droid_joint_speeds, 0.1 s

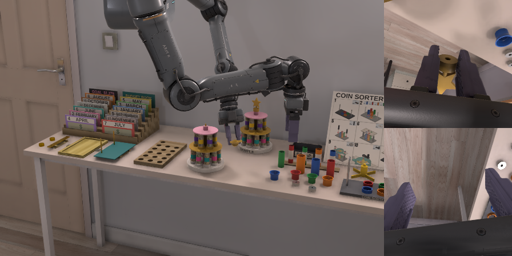R joints 13 -4 -21 89 6 -103 15, 483 -87 287, 0 0 -100, 0 100 0, 94. L joints 51 54 -119 100 -8 -15 36, 300 216 139, 17 -39 -90, 98 20 9, 25. Torso joints 786. Base. Camera 309 -1626 824, -9 94 -32, 100 9 -1

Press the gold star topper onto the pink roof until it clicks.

[0.00, 0.00, 0.00, 0.00, 0.00, 0.00, 0.00, 0.00, 0.02, 0.35, -0.07, 0.00, 0.18, 0.96, -0.51, 0.83, 0.000, 0.000, 0.000, 0.00]
